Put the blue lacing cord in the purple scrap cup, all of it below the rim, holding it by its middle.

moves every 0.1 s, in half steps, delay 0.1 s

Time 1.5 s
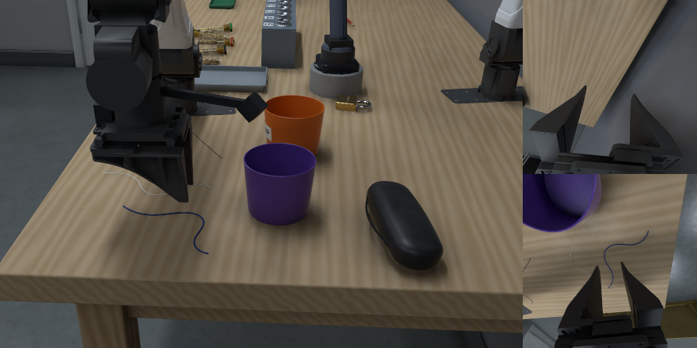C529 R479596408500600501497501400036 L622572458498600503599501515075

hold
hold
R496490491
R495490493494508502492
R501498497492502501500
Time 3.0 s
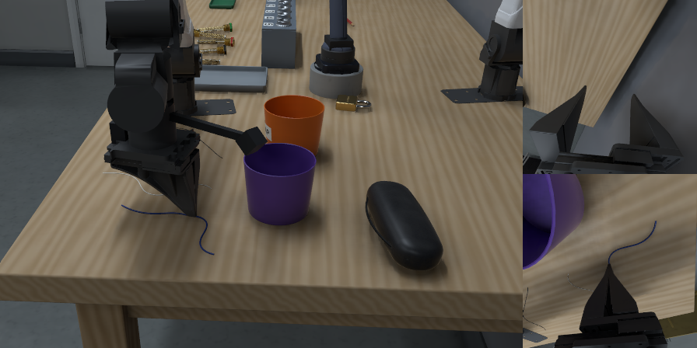C529 R481604410499600496480496402000 L622572458498600503599501515075

hold
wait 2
R503480518506496500500
R505440524507492497500
R510398530506486493500
R512360534503480490500
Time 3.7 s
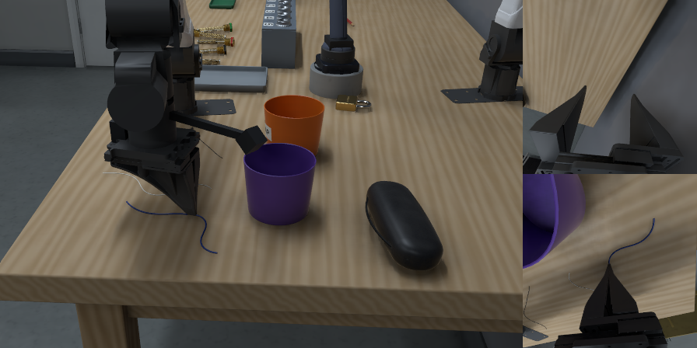C529 R481602411499600499481499402000 L622572458498600503599501515075

R512332525490474487500
R512322519486472486500
R517328517482470488500
R529338512480472489500
R555356508476474488500
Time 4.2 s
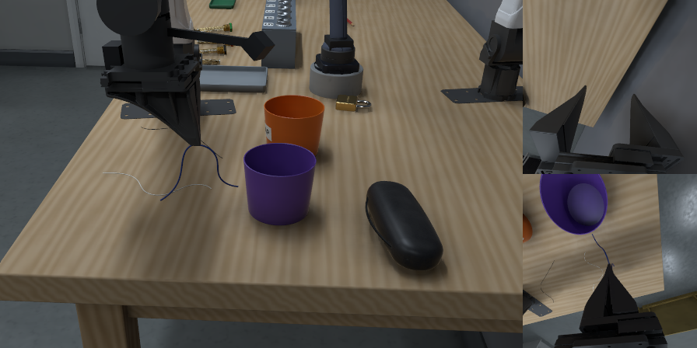C529 R483577411504599490492490401000 L622572458498600503599501515075

R583376508471476488500
R611414513472476490500
R630450523475474491500
R627476531482478492500
R612490532488486496500
